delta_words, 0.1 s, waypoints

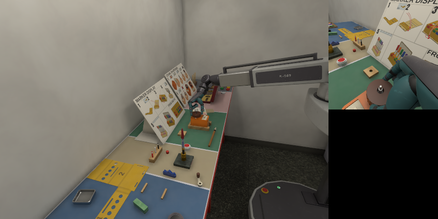R 154 522 999, 6 83 -55, -99 -1 -11, 26, tips 15 14 122, 15 78 123, 7 32 70, -8 29 64, -17 31 56. Base. Camera 1413, -4 43 90, 100 9 0

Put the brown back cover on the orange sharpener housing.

R right 0 cw 11 close 15t502516497i502482498m500500501r500500499l501500502 B500500500
